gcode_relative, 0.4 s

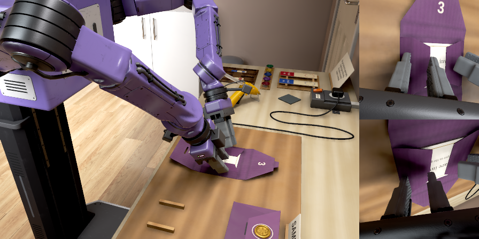R 525 -39 40, 38 39 -84, -20 92 34, 28. L 522 59 39, 40 -37 -84, -13 -93 35, 28. Base. Camera 660 -700 551, -31 81 -50, 94 34 -2

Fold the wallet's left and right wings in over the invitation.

T1 G91 G1 X1.1 Y-29.1 Z18.9 A-0.8 B-0.1 C-0.4 S28.0
T2 G91 G1 X-0.7 Y29.1 Z18.3 A0.7 B0.1 C0.6 S28.0
